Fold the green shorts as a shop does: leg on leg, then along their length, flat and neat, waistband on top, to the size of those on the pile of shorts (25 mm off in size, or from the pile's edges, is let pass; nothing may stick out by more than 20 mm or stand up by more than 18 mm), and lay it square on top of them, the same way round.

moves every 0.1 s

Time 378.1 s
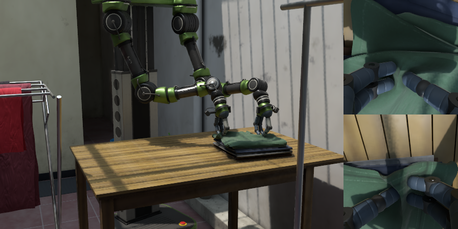C511 R561611719507600503469499595002t500493637i512514642m488511641e467563751 L608610714495600498538500407002t500507638i512489642m488487642e546561796

R498483501t500500503i500497501m500497501 L499485501t500501503i500502501m500502501
R499482499t500496505i500502503m500501503 L500484499t500519508i500486505m500487505
R500480496499499500500t500495505i500503503 L501482497t500520507i500484505m500485505
R500481494t500495503i500504502m500503502 L501483496m500488503
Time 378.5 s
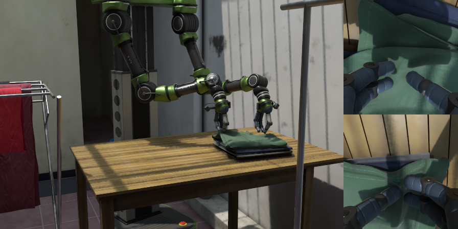C511 R561605718507600503468500595004t500491642i512513644m488511644e467563751 L608605714495600498538500407021t500519644i512481646m488481646e547560796

Rt500490504i500504503m500507503 L501487497
Rt500485503i500510502m500513502 Li500498500
L499498500
R499499500
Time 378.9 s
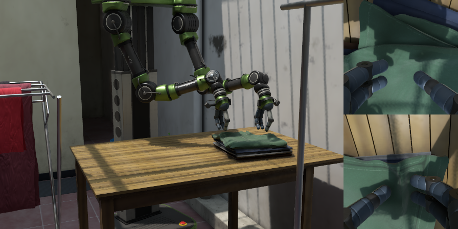C511 R561602717507600502468500595027t500477645i512522647m488521646e468563751 L609602713495600498538500407032t500525646i512476647m488475647e548560795

L499499500
hold
hold
R499498500t500505500i500495500m500495500 L499498500t500495500i500505500m500505500
R499497498t500512500i500488500m500488500 L499497499t500488500i500512500m500512500
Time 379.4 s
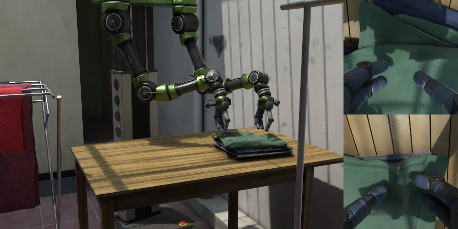C511 R561602717507600502468500595031t500475646i512523647m488523646e468563751 L609602713495600498538500407031t500524646i512476647m488476647e548559794

R500494496t500512500i500488500 L500495496t500488500i500512500m500512500
R500492493t500504499i500497499m500498499 L500493494499501499500t500497499i500503499m500503499
R501490490499500499500t500512495i500491497m500491497 L501492491t500488495i500509496m500510496
R502489487t500503499i500498499m500498500 L501490489499502499500t500497499i500502499m500502499
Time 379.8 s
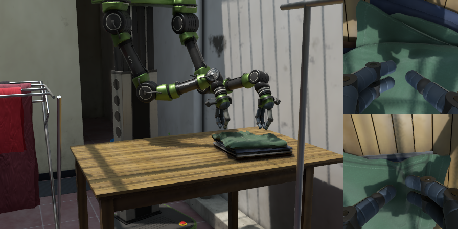C511 R561600715507600502468500595009t500487644i512513646m488514645e469562750 L609600711496600497537499407009t500513644i512487645m488487645e548559793

R502489483498499499500t500510497i500491498m500492498 L502490486499502500500t500490497i500508498m500508498
R503489480t500515493i500487495m500488495 L503490483498502499500t500485493i500513496m500512496
R503491478t500497502i500501501m500500501 L504492481498502499500t500482490i500515494m500515494
R504493476499500499500t500498502i500501501m500501501 L504493479498502499500t500506503i500496502m500496502
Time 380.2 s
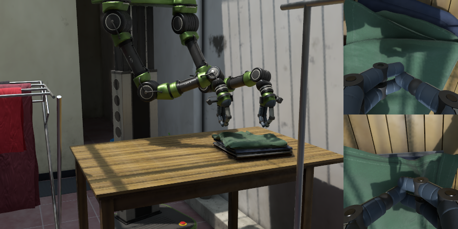C511 R562596709507600500467502594000t500497641i512505644m488506644e471561748 L610597706496600496535497406000t500501640i512496643m488496643e551556790

R505496474498500499500t500492504i500505503m500505503 L504496477498503499500t500510506i500494504m500494504
R505498473 L504497475498503499500i500494503m500494503
R506499472498500500500 L505499474498503499500
R506500471498500500500 L506498474498503499500
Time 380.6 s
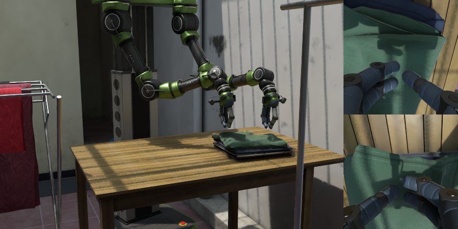C511 R564595700508600499467504594003t500490645i512510647m488510646e474559744 L612597698497600494532495405003t500510645i512490646m488490646e554552784

R506501471i500501500 L505499475498503499500t500501500
R505501472498500500500 L504499476499503499500
R504501476 L504499478499503499500
R504501479498500500500 L504498481
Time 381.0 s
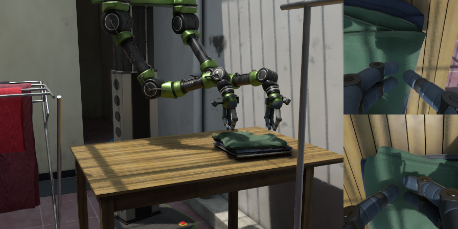C511 R566596691507600497467505594005t500489645i512510647m488511647e477556740 L614597690497600493529494404005t500512646i512489647m488489647e557547778

R502501485 L502499486
R501501489 L501499491499501500500
R500500494 L500499495
hold
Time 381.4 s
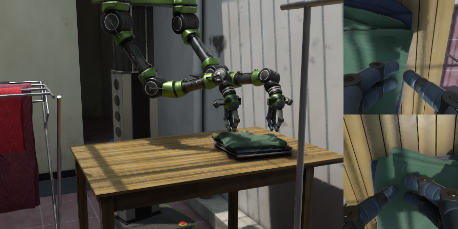C511 R568597685507600496467506594005t500489645i512511647m488511647e479555738 L615597684497600492527493404005t500512646i512489647m488489647e559544775

hold
R499499501
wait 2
R499501501 L499500501
R499503501 L499502501500500499500
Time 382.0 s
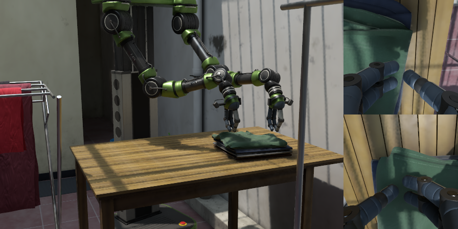C511 R568597685507600496467507594005t500489645i512511647m488511647e479555738 L615597684497600492527493404005t500512646i512489647m488489647e559543775

R499506501 L498505501
R499508501 L498508500
R499511500500500501500 L498511500501500500500
R499514500 L498513500
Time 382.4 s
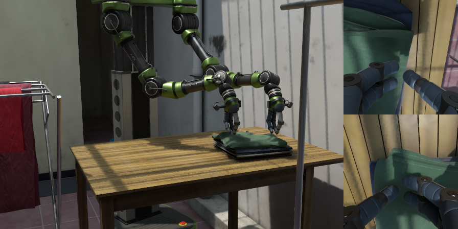C511 R568600685507600496467506594005t500489645i512511647m488511647e479555738 L615600684498600492527493404005t500512646i512489647m488489647e559543775

R499516501501500501500 L498514500501500499500
R499517501501500501500 L498515501501500499500
R499517501 L498516501502500499500
R499517501500500501500 L498516500
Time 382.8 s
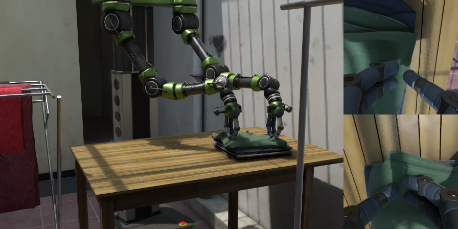C511 R568606685505600497467505594005t500489645i512511647m488511647e479555738 L615606684498600494527495404005t500512646i512489647m488489647e559543774

R498517501500500501500 L498516500501500499500
R499516501500500502500 L498515500501500499500
R499514501 L498513501
R499511501 L499511501501500499500
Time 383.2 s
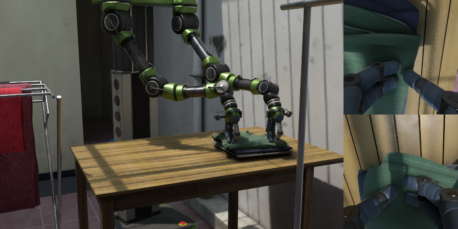C511 R568611685503600497467504594005t500489645i512510647m488511647e480554738 L615611684499600495527496404005t500512646i512489646m488489646e559542773

R499509501 L499508501
R498506500501500500500 L499505500
R498505500t500499500
Rt500499501 L499503500
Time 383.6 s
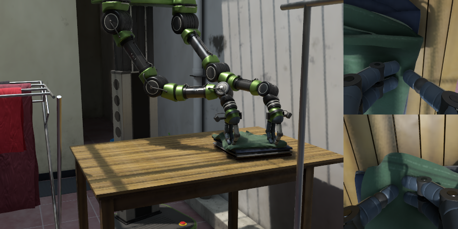C511 R568613685504600497466504594004t500489645i512510646m488510646e480554738 L615612684500600496527496404004t500512646i512490646m488490646e559541772

hold
R499503500i500502501 Li500499501
Rt500499500
Lm500499501
hold
R499503499 L500503502t500501500
R501503498i500503501m500502501
R502502497i500503502 L502503502i500498501
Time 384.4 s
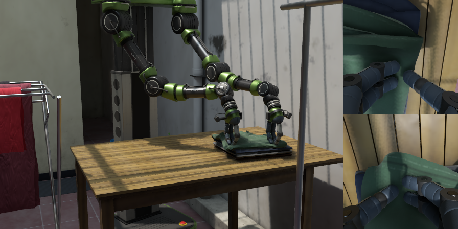C511 R568613685503600498466503594005t500489645i512510646m488510646e481554737 L615612684500600496527496404004t500512645i512490646m488490646e560540772

R503502497 L502502503
R504502496 L504502503m500499501
R506502496m500501501 L504502503
R506502495t500498501 L504502503
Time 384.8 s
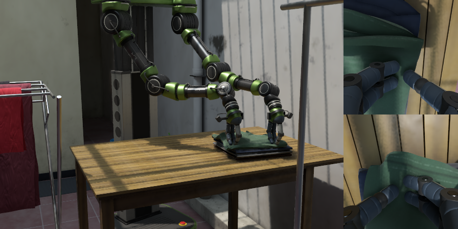C511 R569613684503600498466503594006t500489645i512512647m488511647e482552736 L616612685500600496527496404005t500512645i512490646m488490647e560540772

R506502495 L504501503
R505502496 L504501503
R504502497m500499500 L503500503
R503502497i500500501 L502500503
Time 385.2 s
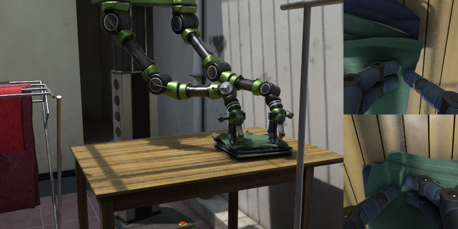C511 R571613683503600498466503594006t500489645i512512647m488512647e485551735 L617612685500600496527496404005t500512645i512489647m488490647e561540772

R502502498i500499500
hold
Rt500498501m500499500
Rm500499500
Rt500498501
hold
Lm500498500
hold
Rt500498500m500499499
hold
Ri500500499
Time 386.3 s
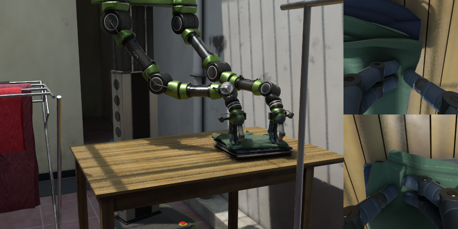C511 R572613682503600498466503594006t500488645i512510646m488510646e485550735 L618612686500600496527496404006t500512645i512489647m488489646e561540772

Lm500499501
Lt500499500
hold
Rt500501500
Rt500505498i500498499m500497499
Rt500506497i500496499m500496498
Rt500505498m500496499
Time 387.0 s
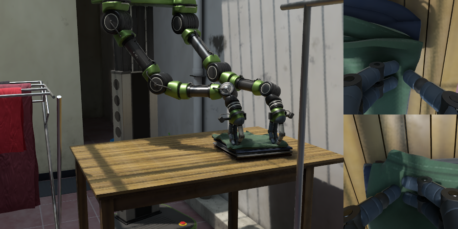C511 R572613682503600498466503594000t500492643i512509645m488509645e485550735 L618612685500600496527496404005t500512645i512489647m488489647e561540772

hold
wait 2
R500501499t500500501i500499500m500498499 L500500501
Rt500499501i500500501m500499500 L501500501
R502501498 L502500502
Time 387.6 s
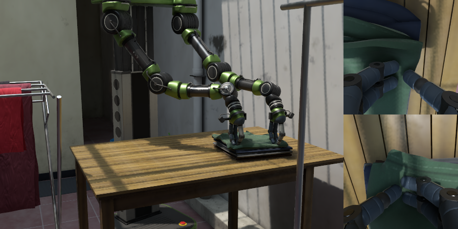C511 R572613682503600498466503594000t500493644i512509646m488509646e485550735 L618612686500600496527496404005t500512645i512489647m488489647e561540772

R503501497t500499500 L503500503
R505501495t500498501i500500501m500499500 L503500503
R506501495i500501500 L503500503
R506501495 L503500503t500501500
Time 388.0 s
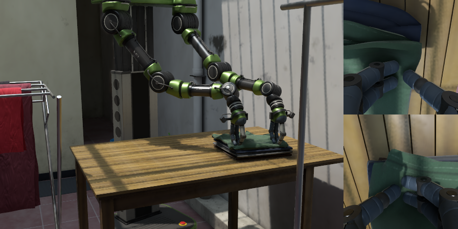C511 R574613681503600498466503594001t500491645i512509646m488509646e487548734 L619612686500600496527496404005t500511645i512489647m488489647e562540772

R505501495m500499500 L503500503
R504501496 L503500503
R503501497i500500501m500499500
Rm500499500
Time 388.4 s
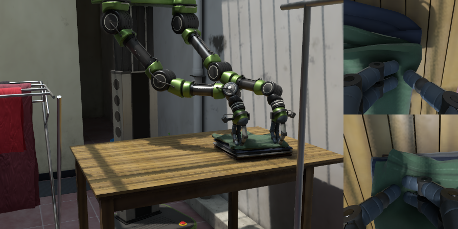C511 R576613680503600498466503594002t500491645i512510646m488510647e489546733 L620612687500600496527496404006t500512645i512489647m488489647e562540773

hold
Li500499500
Lt500500501
hold
Lt500499500m500498500
R499500499 L499499501
R499497499 L499496501
R499492499 L499492501
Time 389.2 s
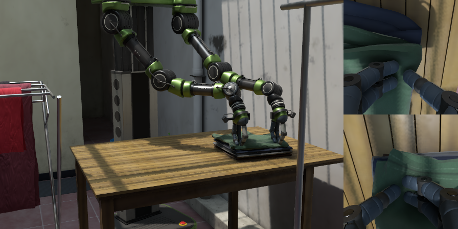C511 R576612679503600498466503594002t500491645i512510646m488510647e490546733 L620612687500600496527496404005t500511646i512489647m488489646e562540773

R499487500 L499486501
R499481500 L499481501m500500501
R499476501 L499476500i500501500m500501500
R498475501 L499475500
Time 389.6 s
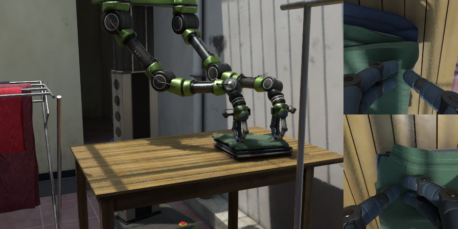C511 R576606679503600498466503594002t500491645i512510647m488509647e489547733 L620606687500600496527496404005t500511646i512489647m488488647e561541774

R498476501t500497501i500501500m500501500 L498477501
R498480500 L498481501
R499484500 L498485501
R499489500m500501500 L499490500
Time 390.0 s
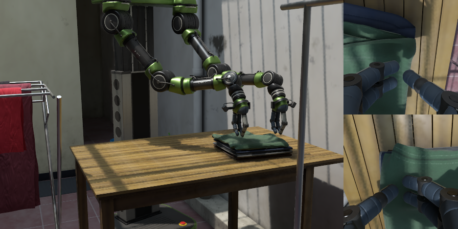C511 R576600679503600498467503594005t500488646i512511647m488510647e489547733 L620600687500600496527496404005t500511646i512490647m488489647e561542774

L499494500
hold
hold
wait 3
R498498501t500492500i500508500m500508500 L499498502t500508500i500492500m500492500
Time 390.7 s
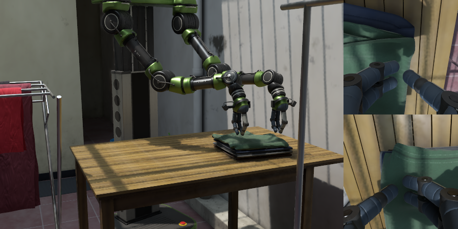C511 R576599679503600498467503594006t500488646i512511647m488511647e489547733 L620599687500600496527496404005t500511646i512490647m488489647e561542774

R498497502t500484500i500516500m500516500 L499497503t500517500i500483500m500484500
R496496504t500477500i500523500m500523500 L499496506t500524500i500476500m500477500
R495495506499501500500t500474500i500526500m500527500 L498494508t500526500i500473500m500474500
R493493508t500473500i500528500m500528500 L499493511t500527500i500473500m500473500
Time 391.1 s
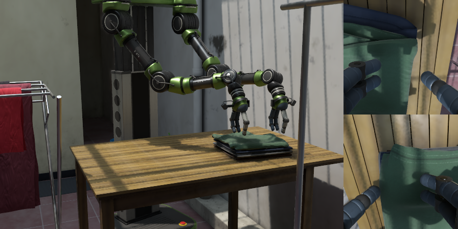C511 R575598681503600497467504594059t500461646i512537647m488537647e488548734 L620598689500600496527496404059t500539646i512463647m488463647e561543775

R493491509t500473499i500528499m500528499 L499491513t500527500i500472500m500472500
R492490511t500475499i500526499m500523499 L499490515t500526499i500474499m500474499
R491489512t500477499i500519500m500524499 L499489517t500523499i500481500m500481500
R490488513499500500500 L499487519499500499500i500488500m500488500
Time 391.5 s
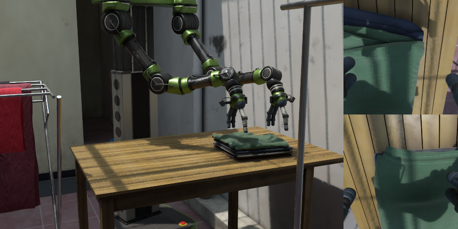C511 R573595684503600497467504594122t500429646i512567647m488569647e486550736 L620595694500600496527496404122t500571646i512432647m488433647e559546779

R489488514i500509500 L499487520i500492500m500491500
R489486514499501500500 L499486521
R488486515 L499485522
R488485516499501500500 L500484523500500499500
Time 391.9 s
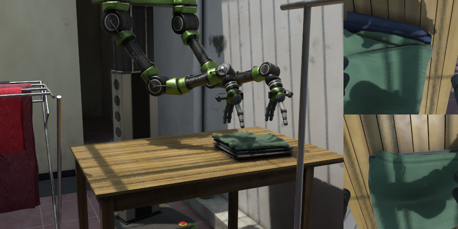C511 R569590689503600495468506595126t500425645i512574647m488574646e483553739 L621590701501600495527494404126t500575645i512426647m488426647e558550784

R488485516 L499485523499500499500
R487485516 L499484524
R487485516499501500500 L499485524
R488485517 L499484523
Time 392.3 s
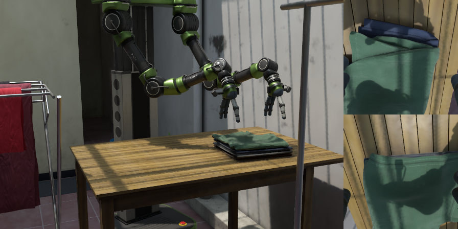C511 R565585694503600494469507595126t500425645i512574647m488574646e480555741 L621585709502600493527493404126t500575645i512426647m488426647e556553788

R488485516 L499485523500500499500
R488485515 L499485522
R488486515499500500500 L499486522499500499500
R489487514 L499487520
